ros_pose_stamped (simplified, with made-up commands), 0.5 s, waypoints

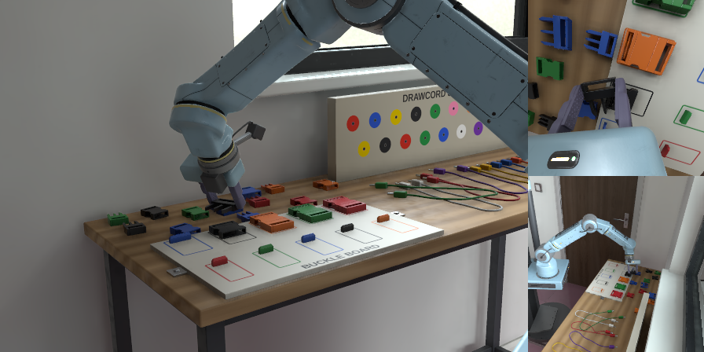R 674 -75 858, 7 -49 -87, -99 -11 -1, 46. Base. Camera -1 738 1160, 58 -78 -24, -80 -60 -3
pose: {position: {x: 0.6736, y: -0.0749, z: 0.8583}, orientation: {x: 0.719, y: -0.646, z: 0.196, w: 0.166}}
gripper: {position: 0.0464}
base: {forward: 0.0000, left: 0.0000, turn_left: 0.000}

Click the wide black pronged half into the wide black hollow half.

pose: {position: {x: 0.6320, y: -0.0351, z: 0.8565}, orientation: {x: 0.355, y: -0.899, z: 0.092, w: 0.239}}
gripper: {position: 0.0372}
base: {forward: 0.0002, left: 0.0000, turn_left: 0.000}
